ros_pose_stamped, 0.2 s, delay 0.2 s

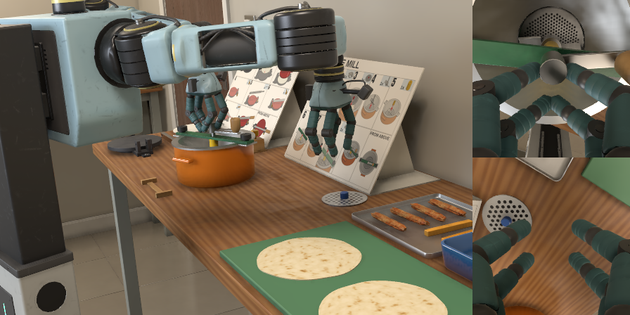R 446 -288 147, 0 0 -100, -97 -24 0, 36, tips 19 -26 131, 19 26 131, -19 26 131, -19 -26 131. L 437 130 141, 0 0 -100, 25 -97 0, 18, tips 18 18 130, 19 -16 130, -19 -5 130, -19 5 130. Base. Camera -517 -1231 490, 59 77 -25, 78 -62 -8
right_pose: {position: {x: 0.4457, y: -0.2880, z: 0.1466}, orientation: {x: -0.786, y: 0.618, z: 0.000, w: 0.000}}
right_gripper: {position: 0.0361}
right_thumb: {thumb_x: 0.0185, thumb_y: -0.0259, thumb_z: 0.1312}
right_index: {index_x: 0.0186, index_y: 0.0264, index_z: 0.1308}
right_middle: {middle_x: -0.0186, middle_y: 0.0258, middle_z: 0.1308}
right_ring: {ring_x: -0.0186, ring_y: -0.0257, ring_z: 0.1311}
left_pose: {position: {x: 0.4367, y: 0.1301, z: 0.1413}, orientation: {x: 0.992, y: 0.126, z: 0.001, w: 0.002}}
left_gripper: {position: 0.0176}
left_thumb: {thumb_x: 0.0182, thumb_y: 0.0181, thumb_z: 0.1298}
left_index: {index_x: 0.0186, index_y: -0.0157, index_z: 0.1303}
left_middle: {middle_x: -0.0186, middle_y: -0.0050, middle_z: 0.1300}
left_ring: {ring_x: -0.0186, ring_y: 0.0055, ring_z: 0.1298}
base: {forward: 0.0000, left: 0.0000, turn_left: 0.000}

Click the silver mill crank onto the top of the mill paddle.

right_pose: {position: {x: 0.4457, y: -0.2881, z: 0.1466}, orientation: {x: -0.786, y: 0.618, z: 0.000, w: 0.001}}
right_gripper: {position: 0.0359}
right_thumb: {thumb_x: 0.0187, thumb_y: -0.0261, thumb_z: 0.1312}
right_index: {index_x: 0.0186, index_y: 0.0267, index_z: 0.1310}
right_ring: {ring_x: -0.0186, ring_y: -0.0261, ring_z: 0.1311}
left_pose: {position: {x: 0.4361, y: 0.1323, z: 0.1418}, orientation: {x: 0.998, y: 0.065, z: 0.000, w: 0.002}}
left_gripper: {position: 0.0028}
left_thumb: {thumb_x: 0.0182, thumb_y: 0.0052, thumb_z: 0.1248}
left_index: {index_x: 0.0186, index_y: 0.0048, index_z: 0.1213}
left_middle: {middle_x: -0.0186, middle_y: 0.0140, middle_z: 0.1190}
left_ring: {ring_x: -0.0186, ring_y: -0.0135, ring_z: 0.1188}
base: {forward: -0.0001, left: -0.0002, turn_left: 0.000}
